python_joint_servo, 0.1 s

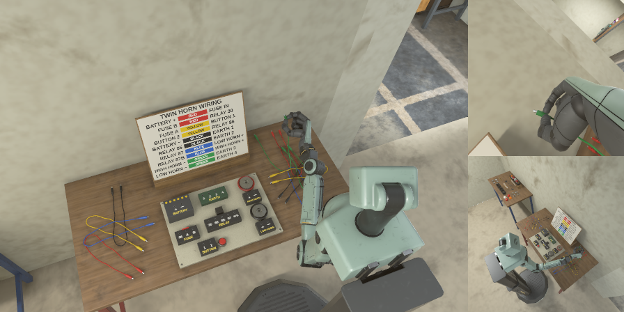R joints 25 7 107 44 -29 44, 713 -156 293, 85 52 -4, 52 -85 11, 0, tips 22 42 129, 26 64 132, 8 54 75, -14 52 67. Torso joints 673. Base. Camera -202 447 1574, 52 -21 -83, -34 -94 3
arm.servo_j([0.434, 0.114, 1.870, 0.764, -0.504, 0.774])
arm.gripper.move(0.000)
arm.move_thumb(0.022, 0.042, 0.129)
arm.move_index(0.026, 0.064, 0.132)
arm.move_middle(0.008, 0.054, 0.075)
arm.move_ring(-0.014, 0.052, 0.067)
torso.move(0.673)
base.move(0.000, 0.000, 0.000)

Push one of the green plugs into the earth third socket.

arm.servo_j([0.457, 0.097, 1.945, 0.876, -0.493, 0.773])
arm.move_thumb(0.024, 0.051, 0.124)
arm.move_index(0.027, 0.055, 0.126)
arm.move_middle(0.008, 0.054, 0.076)
